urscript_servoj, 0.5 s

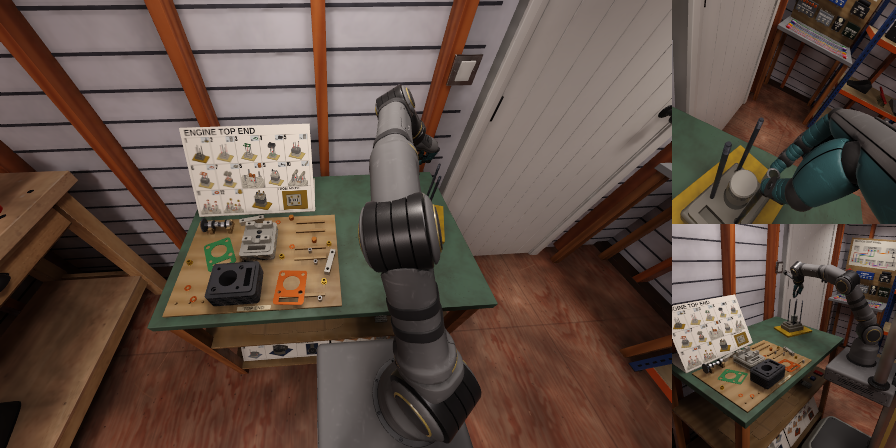R joints -36 30 -52 74 -13 68 99, 563 -103 265, 34 -1 -94, -13 -99 -3, 1, tips 13 29 104, 13 49 106, 6 37 55. Torso joints 488. Base. Camera 17 154 656, 65 -4 -76, -6 -100 0
servoj([-0.6235, 0.5185, -0.9068, 1.2883, -0.2222, 1.1927, 1.7243])
rq_move(251)
set_thumb([0.013, 0.029, 0.104])
set_index([0.013, 0.049, 0.106])
set_middle([0.006, 0.037, 0.055])
set_torso([0.488])
set_base([0.000, 0.000, 0.0000])

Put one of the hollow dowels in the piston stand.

servoj([-0.6255, 0.6680, -0.9842, 1.2093, -0.2029, 1.2940, 1.8447])
rq_move(254)
set_thumb([0.014, 0.036, 0.103])
set_index([0.014, 0.041, 0.103])
set_middle([0.005, 0.037, 0.055])
set_base([0.000, 0.000, 0.0003])
